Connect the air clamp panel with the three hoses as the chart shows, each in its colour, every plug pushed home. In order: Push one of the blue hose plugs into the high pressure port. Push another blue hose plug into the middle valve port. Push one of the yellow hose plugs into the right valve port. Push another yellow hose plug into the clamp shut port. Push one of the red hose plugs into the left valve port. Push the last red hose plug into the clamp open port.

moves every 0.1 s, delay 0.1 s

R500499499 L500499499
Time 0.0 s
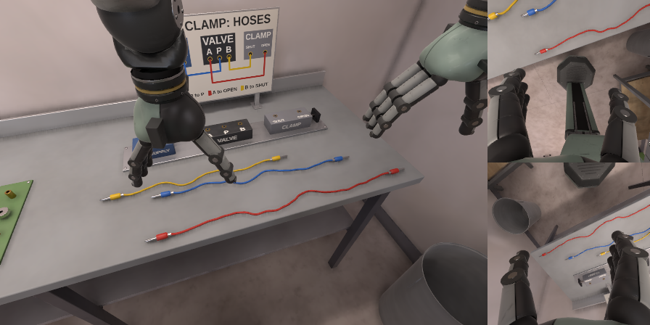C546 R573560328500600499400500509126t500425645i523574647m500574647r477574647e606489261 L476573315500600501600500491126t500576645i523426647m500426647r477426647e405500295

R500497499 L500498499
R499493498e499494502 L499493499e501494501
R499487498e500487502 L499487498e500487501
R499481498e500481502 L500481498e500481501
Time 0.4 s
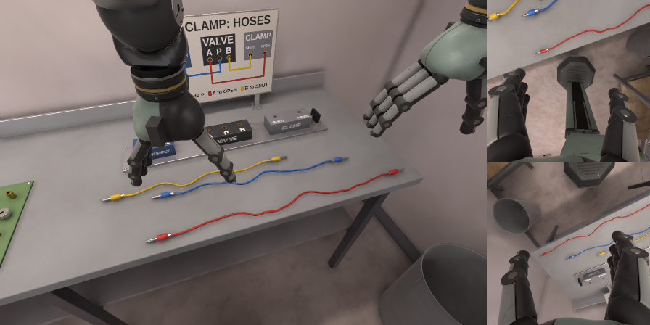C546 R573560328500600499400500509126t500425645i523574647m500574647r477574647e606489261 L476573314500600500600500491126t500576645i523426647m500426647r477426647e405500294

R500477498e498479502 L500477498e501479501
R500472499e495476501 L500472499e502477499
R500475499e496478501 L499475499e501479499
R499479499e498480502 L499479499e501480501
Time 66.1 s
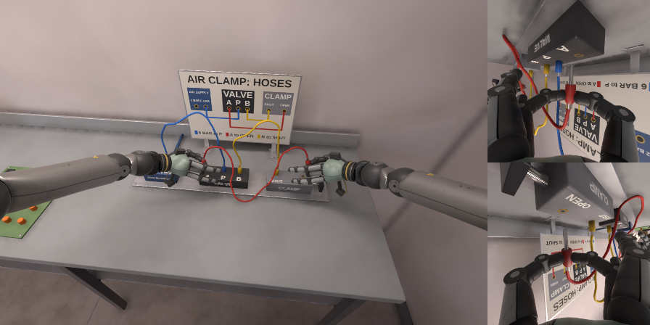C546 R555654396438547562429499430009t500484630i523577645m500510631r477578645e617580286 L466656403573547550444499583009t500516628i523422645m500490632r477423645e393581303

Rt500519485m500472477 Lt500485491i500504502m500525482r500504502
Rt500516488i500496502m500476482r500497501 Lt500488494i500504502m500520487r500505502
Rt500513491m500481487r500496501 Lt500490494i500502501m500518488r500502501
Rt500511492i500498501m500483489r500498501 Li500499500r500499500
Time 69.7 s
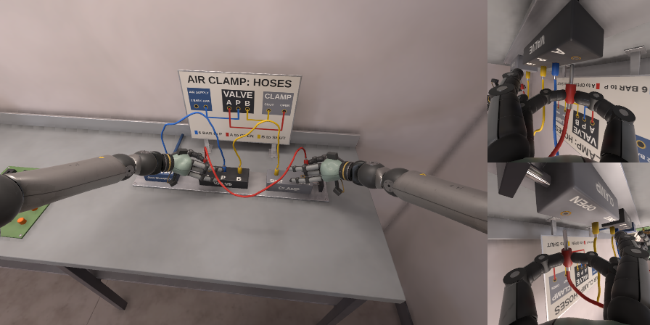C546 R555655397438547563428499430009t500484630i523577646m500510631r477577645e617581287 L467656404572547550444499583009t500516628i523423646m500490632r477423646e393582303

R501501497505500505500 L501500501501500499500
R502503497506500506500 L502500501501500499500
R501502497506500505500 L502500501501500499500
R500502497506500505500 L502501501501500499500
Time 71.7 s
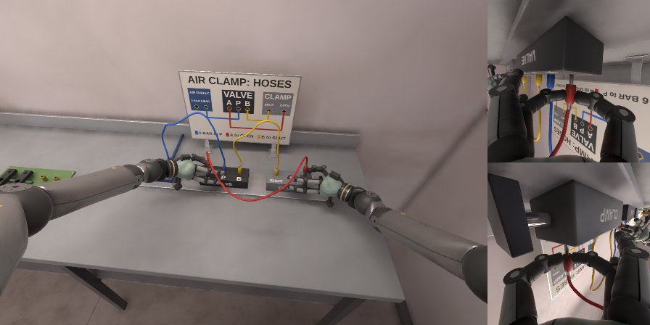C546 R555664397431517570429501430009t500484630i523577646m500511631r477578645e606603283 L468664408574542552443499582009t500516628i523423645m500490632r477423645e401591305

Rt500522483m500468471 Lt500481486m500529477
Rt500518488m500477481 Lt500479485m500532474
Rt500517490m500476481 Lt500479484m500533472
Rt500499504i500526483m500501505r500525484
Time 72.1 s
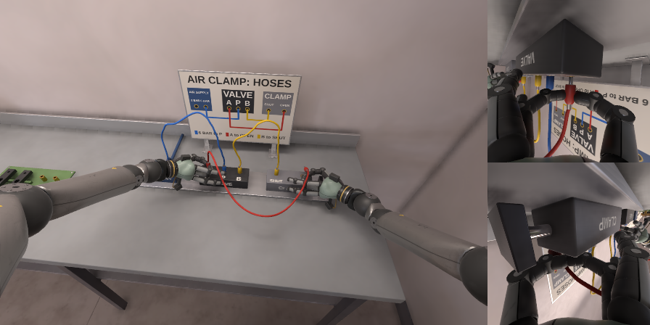C546 R555666396431518570429500430000t500491625i523577646m500502626r477578645e605603282 L468664408574542552443499582009t500516628i523422645m500489632r477422645e401590304

Rt500501503m500498504
Rt500503502
Rt500505500
R500501499t500506499 L500504498
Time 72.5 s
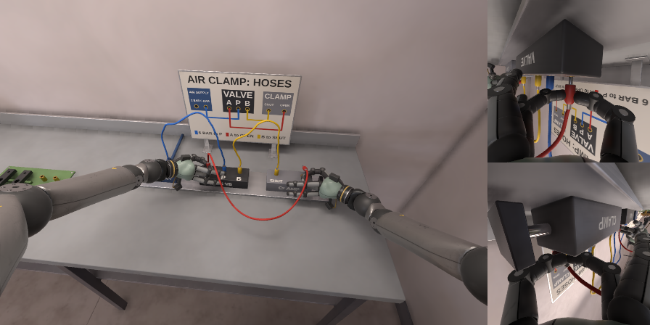C546 R555666396431518570429500430000t500490630i523601630m500504631r477601631e606603282 L468664408574542552443499582009t500516628i523422645m500489632r477422645e401590304

R500507499t500506499m500496499 L500510498
R500508499t500507498 L500512497
R500497500t500507498 L500499499500500500500
R500495500t500508494i500499501m500488492r500500499
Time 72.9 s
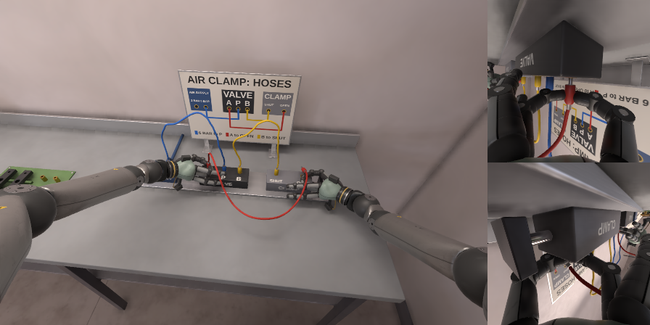C546 R555668396431518570429500430000t500492632i523603629m500505633r477601630e604605283 L468665409574541553443498582009t500516628i523422645m500489632r477422645e402591305

Rt500515487i500495504m500476480r500498502
Rt500522480i500494505m500467468r500495504
Rt500522480i500494505m500466467r500494505
Ri500494505m500467468r500493505 Lt500481486i500501500m500532474
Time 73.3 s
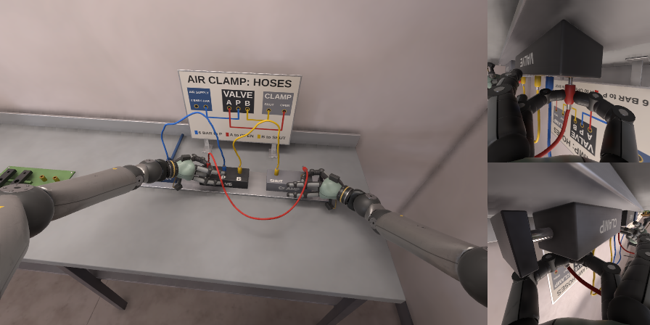C546 R555667396431518570429500430000t500494630i523598633m500504631r477597634e605604282 L468664408574541552443498582009t500515628i523422645m500489632r477422645e401591304

Ri500494505r500494505 Lt500483488i500503502m500528479r500503501
Ri500493505r500494504 Lt500487491i500506503m500523485r500504502
Ri500493504r500494504 Lt500490494i500504502m500518490
Ri500493504 Lt500489493i500501500m500520488r500501500
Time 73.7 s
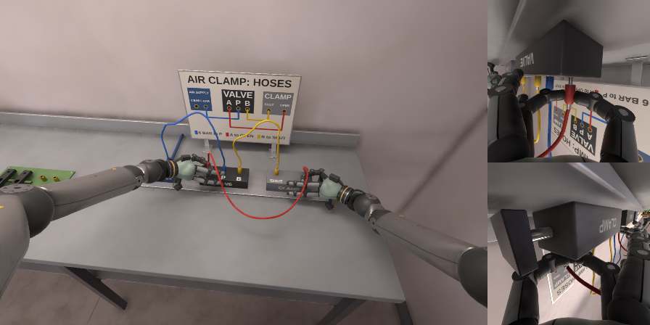C546 R555667396431518570429500430000t500494629i523591638m500504631r477590639e605604282 L468664408574541552443498582009t500516628i523426647m500489632r477425647e401591304

Ri500493504r500496502 Lt500486491i500498499m500523485r500499499
Ri500493504 L500503499t500484489i500496498m500526482r500497498
Ri500493504r500498501 L500510498499500501500t500482487m500528478
Rr500496502 L500517497t500481486m500531475
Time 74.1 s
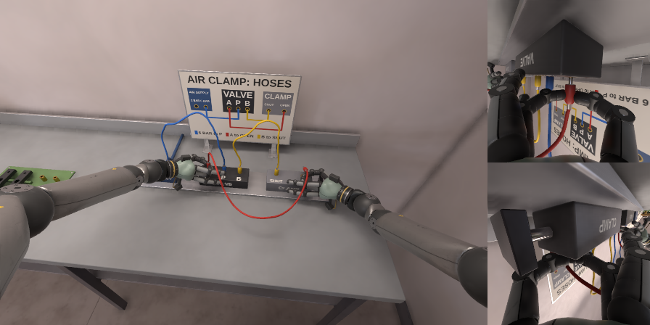C546 R555667396431518570429500430000t500494629i523583643m500504631r477585642e605604283 L468665408575541553443498582009t500516628i523424646m500489632r477424646e402591305

Ri500497501r500496502 L500526496t500479485m500533472
L500529496t500480487i500499500m500533470
Ri500499500r500497501 L500519496
Ri500499500r500497501 L499514496
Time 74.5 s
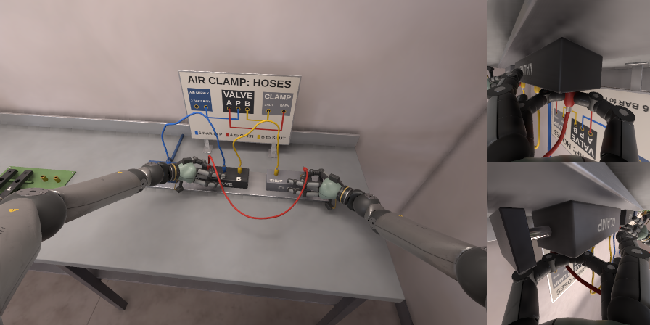C546 R555667397431518570429500430000t500494629i523579645m500504631r477581644e604605284 L469668410574541553443497582009t500515627i523422645m500489631r477423645e406595306

Rr500497501 L499506496
Rr500498501 L499500496
L500496497
L500496497
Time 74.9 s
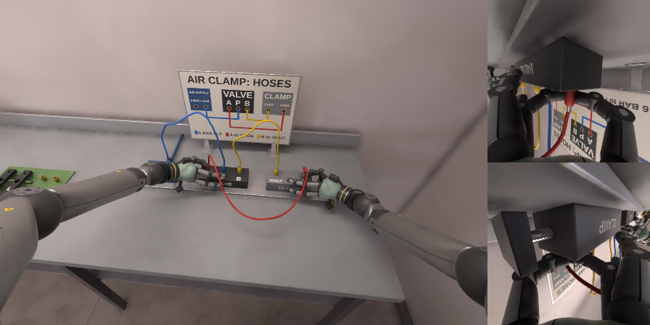C546 R555667396431518570429500430000t500494629i523578645m500504631r477578645e604604282 L469668408574543552443498582009t500516628i523422645m500489631r477423645e403592304

L500498497t500480487m500532473
L500500497t500483490i500503501m500528478r500502501
Lt500486491m500524482
Lt500484490i500502500m500527479r500501501
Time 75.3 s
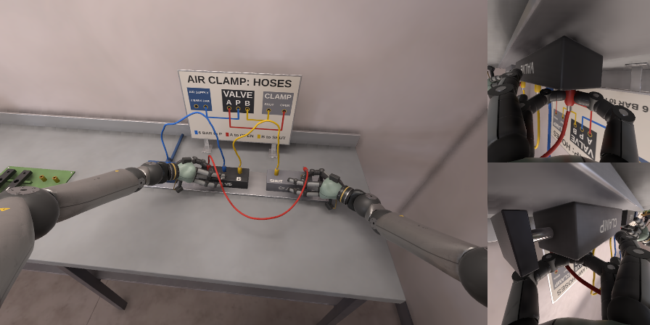C546 R555667396431518570429500430000t500494629i523578645m500504631r477578645e605604282 L469668407574542552443499582009t500516628i523423646m500490631r477424645e403593304

Lt500481488i500499500m500529476r500499500
Lt500480486m500532472
Lt500479485m500533471
Li500499500
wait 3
R500499498t500519483i500502499m500470472r500502499 Lt500488493m500519487
R501499498t500512491i500511495m500480485r500512494 L500500498t500499500m500501500
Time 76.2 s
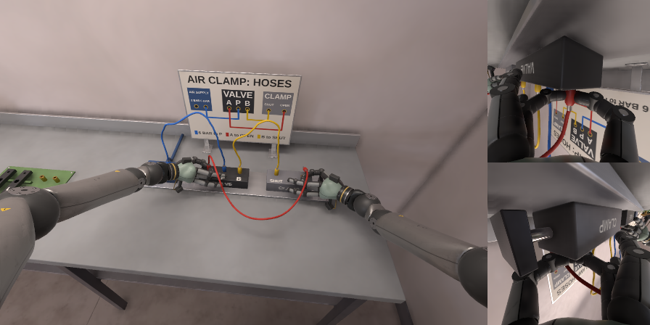C546 R555667396431518570429500430000t500494629i523578645m500504631r477578645e605604282 L469668407574542552443499582009t500516628i523422646m500490632r477423646e403593304

Rt500500497i500519489m500498496r500518489 Lt500501500m500500501
Rt500493499i500518489m500508499r500518488 Lt500501500m500499500
R500499499500500501500t500490500i500513491m500511499r500516488 Lt500501499
Rt500487501i500509493m500513500r500510493 Lt500501499m500500499
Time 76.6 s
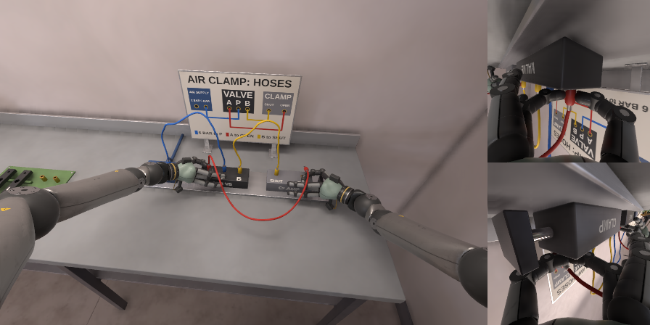C546 R556667396431518570429500430003t500489629i523597634m500509630r477597634e605604282 L469668407574543552443499582013t500518629i523422646m500488632r477423646e403593304

Rt500487501m500513501 Lt500505500i500498499m500496499r500498499
Rt500491500i500503497 Lt500509501i500487493m500489498r500487493
Lt500510500i500483490m500487498r500481489
Rm500502500r500502498 Lt500505500i500483489m500492499r500481488
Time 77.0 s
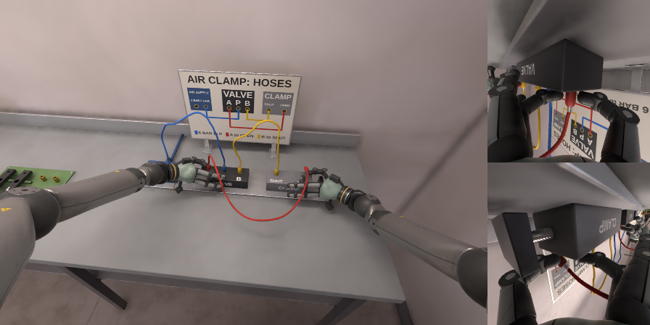C546 R555667396431517570429500430027t500477629i523602630m500521631r477601631e605604282 L469668407574543552443499582027t500525629i523412641m500480631r477413641e403593304

Lt500501500i500487490m500498500r500487491
L500498499t500498500i500491493r500491493
Lt500497500i500494495
R500498497 L499498498t500498501r500497497
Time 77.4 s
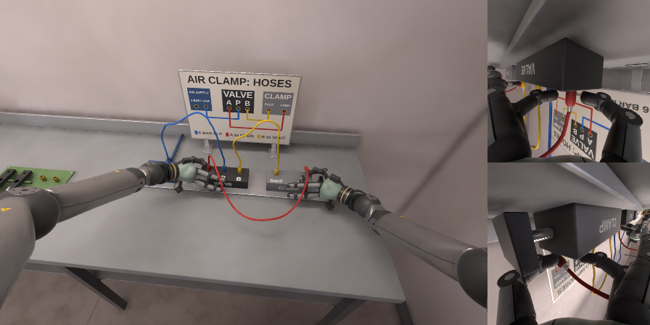C546 R555667396431517570429500430028t500476629i523603629m500522631r477601631e605604282 L469668407574543552443499582030t500525628i523399630m500478630r477399630e403593304

R506497492 L493495494i500499499
R513495486 L486490489i500499499
R520493477 L478485482i500498498
R524490470 L473483476
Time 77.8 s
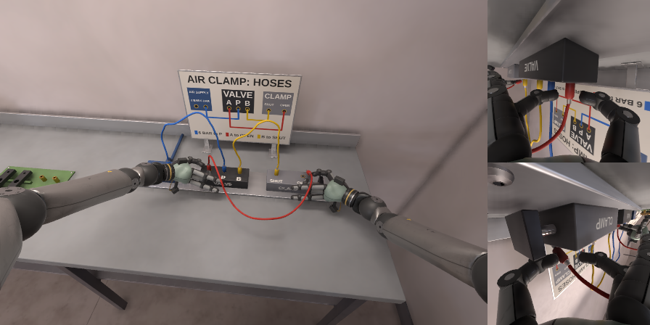C546 R561666390431518570428499430028t500476629i523603629m500522631r477601631e612602277 L463665403574543552443499582029t500524629i523399631m500478630r477398629e395589300

R525489463 L470482469
R523488457 L470482463
R519488452501499499500 L473484458e466480474
R515488451r500503497 L477487456
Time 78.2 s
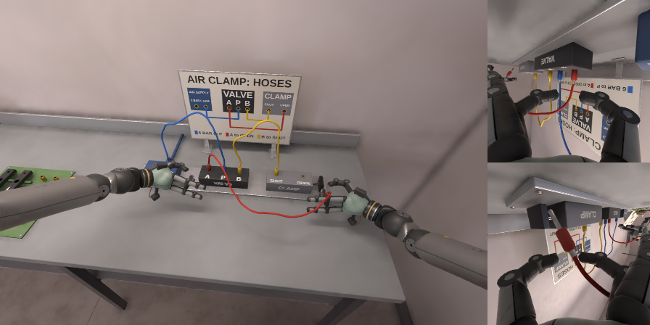C546 R571661372432518571428500430029t500476629i523603629m500522631r477601631e628594264 L450658388574543552443498582029t500524629i523399631m500478630r477398629e378580289

R512489454 L479489457
R510490457 L481490460
R509492464e514484480 L484492466
R507493473 L488494474
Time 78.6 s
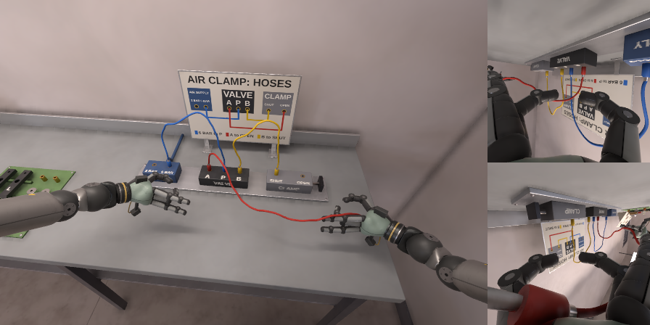C546 R576657354432518571428500430029t500476629i523603629m500522631r477601631e637586252 L442653371574543552443498582029t500524629i523399631m500478630r477398629e367574276

R504496485 L493497485
hold
hold
hold
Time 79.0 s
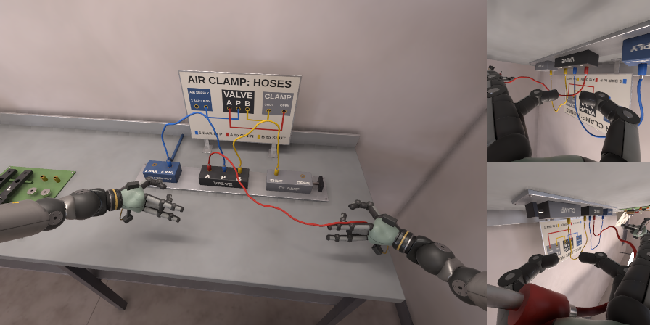C546 R577656350431518571428500430029t500476629i523603629m500522631r477601631e639585250 L440653368574543552443499582029t500524629i523399631m500478630r477398629e365572273

hold
hold
hold
hold
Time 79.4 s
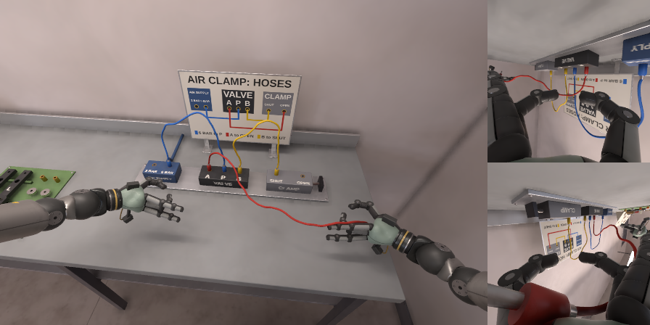C546 R577656350431517570428500430029t500476629i523603629m500522631r477601631e639585250 L440653367574543552443499582029t500524629i523399631m500478630r477398629e365572273

R500499499
hold
R500500499
R499511499497498495500
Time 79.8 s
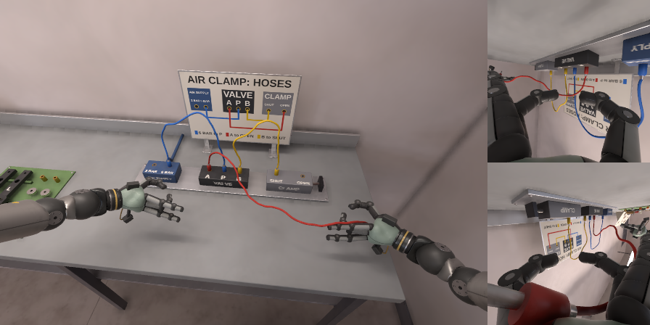C546 R577656350431517570428500430029t500476629i523603629m500522631r477601631e639585249 L440653367574543552443499582029t500524629i523399631m500478630r477398629e365572273

R497524498493496489500
R497527498491496486500
R497525499490496486500
R497520499490496486500
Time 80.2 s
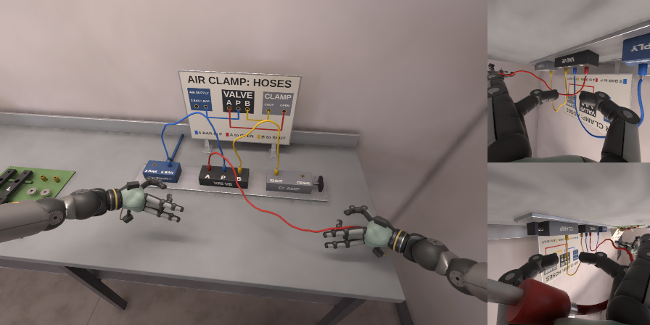C546 R576668350432538563433504426029t500476629i523603629m500522631r477601631e638583253 L440653368574543552443499582029t500524629i523399631m500478630r477398629e365572273

R497515498491496485500t500499500m500501500
R497509498491495485500t500498500m500503500
R497506498490495485500t500499500m500501500
R497502498490496485500t500496500m500505500
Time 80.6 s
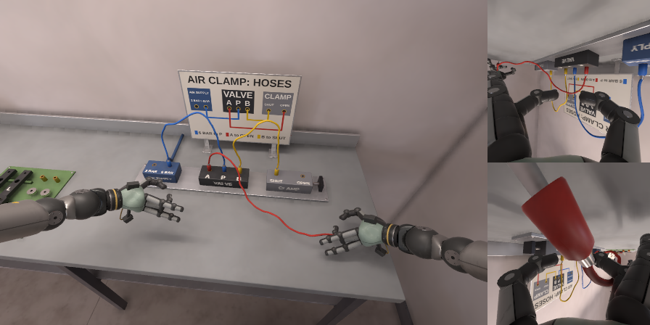C546 R575674349439560552440508420031t500475629i523603629m500524631r477601631e638578258 L440653367574543552443499582029t500524629i523399631m500478630r477398629e365572273

R497500498491496486500t500499500m500502500 L500499499
R498500498491495486500t500496500m500505499
R498499498490495485500t500499500m500502499e492486524
R498498498490496485500t500496500m500505499
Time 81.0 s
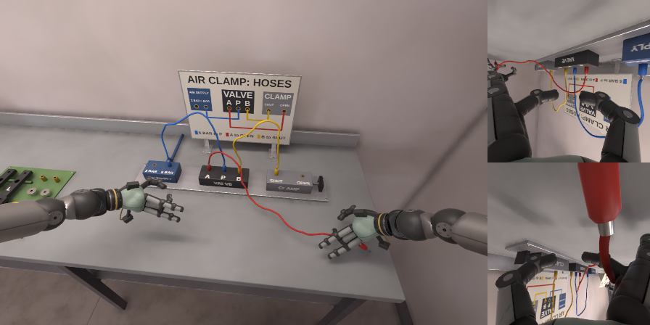C546 R574675348452579539448510415037t500473629i523603629m500528630r477601631e636572265 L440653367574543552443499582029t500524629i523399631m500478630r477398629e365572273

R498498499491496486500t500499500m500503500
R498498498491496486500t500496500m500506500
R499498497491496485500t500498500m500503500
R499498497490496485500t500495501m500503501
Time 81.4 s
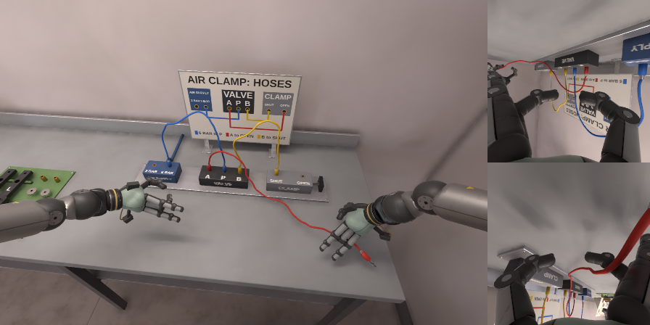C546 R574675347469592525455509411045t500470629i523603629m500532630r477601631e631568275 L440653367574543552443499582029t500524629i523399631m500478630r477398629e365572273

R500499498490496486500t500497501m500500501
R500499498491496486500t500495503m500502504
R501500497491495485500t500496504m500499500
R501499496490495485500t500497503m500502503
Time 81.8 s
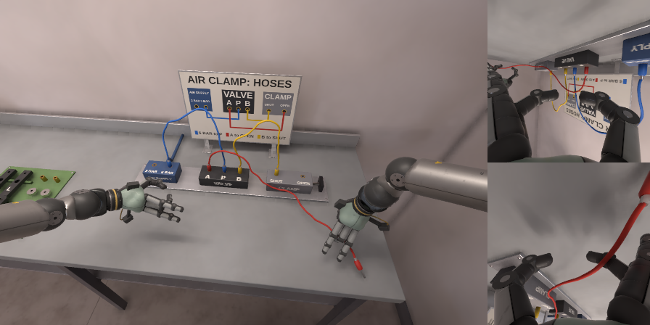C546 R575675346489599511463506407051t500466631i523603629m500534633r477601631e622565287 L440653367574543552443499582029t500524629i523399631m500478630r477398629e365572273

R501499496490496485500t500497503m500500501
R502498496491496485500t500496504m500504506e466494528
R503498495491496486500t500496506m500501503e465495526
R504496496491496486500t500497503m500503504
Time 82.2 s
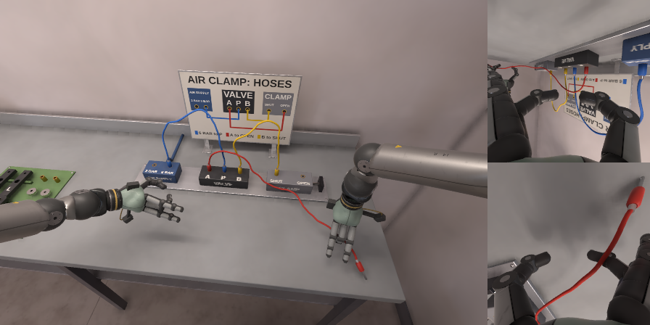C546 R577675344510599497470500405058t500461636i523603629m500537637r477601631e609562299 L440653367574542552443499582029t500524629i523399631m500478630r477398629e366572273

R504496495491495485500t500498503m500500501
R504495495490495485500t500498502m500503504e458499521
R505495494490496485500t500495506m500506508e454498521
R506496495491496486500t500495505m500507508e454496517
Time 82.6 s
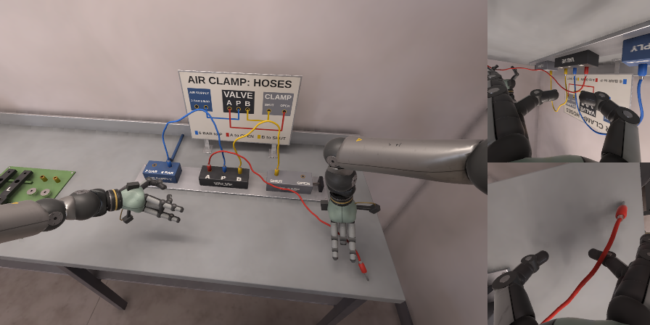C546 R580672343533593485476492403065t500458641i523603629m500540641r477601630e592561308 L440653367574542552443499582029t500524629i523399631m500478630r477398629e365572273

R507496495492496486500t500496504e454499514
R505497496495497490500m500501502
Rt500500501
hold
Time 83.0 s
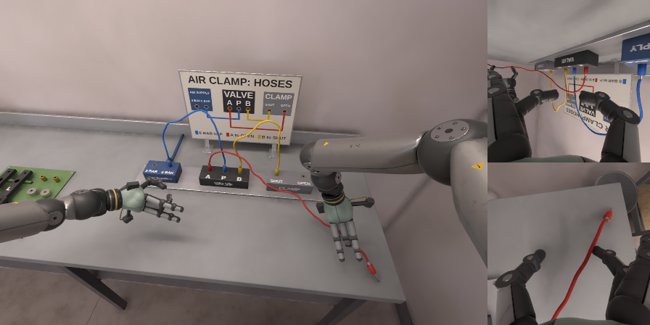C546 R583671341547586479479488403074t500453645i523603629m500545646r477601630e580561311 L441653367574542552443499582029t500524629i523399631m500478630r477398629e366572272

hold
hold
R501499499
hold
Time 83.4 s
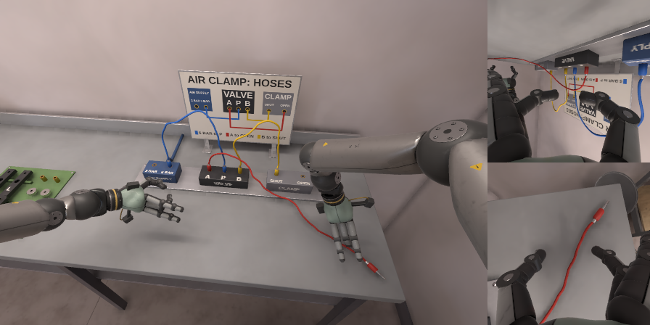C546 R583671342547586479479488403073t500454645i523603629m500545646r477601630e580561311 L440653367574542552443499582029t500524629i523399631m500478630r477398629e366572273

hold
R502499498
hold
R501499499
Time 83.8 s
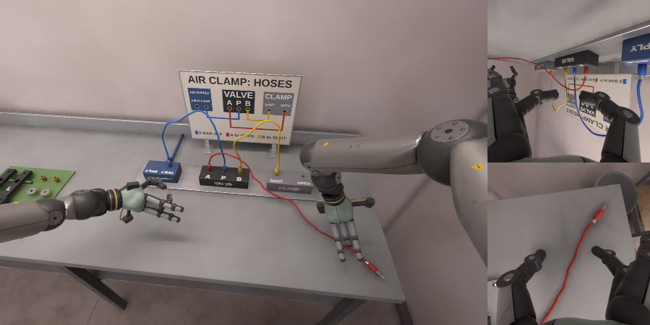C546 R583671341547586479479488403073t500454645i523603629m500545646r477601630e580561311 L440653367574542552443499582029t500524629i523399631m500478630r477398629e366572273

hold
hold
hold
hold
hold
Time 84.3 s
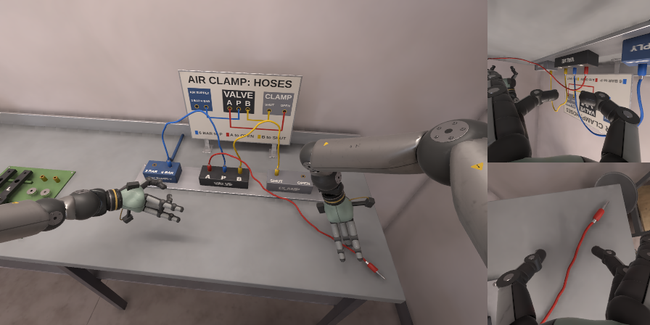C546 R583671342547586479479488403073t500454645i523603629m500545646r477601630e580561311 L440653367574542552443499582029t500524629i523399631m500478630r477398629e366572273

hold
R504497493500505500500t500502498m500497497r500501499
R508495488500510500500t500506494m500494493
R509495487500512500500t500509489m500491488e506495498
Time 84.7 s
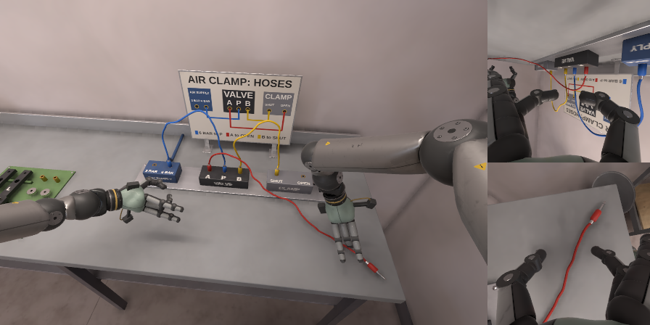C546 R584670339545586476472488405068t500456643i523603629m500541644r477601631e583560311 L441653367574542552443499582029t500524629i523399631m500478630r477398629e366572273

R509495487500512500500t500510486m500490487r500502498e504494500
R508495488500512500500t500510489m500490491e506497499
R508496488500513500500t500508493m500490495e508500498
R508497488500513501500m500491498
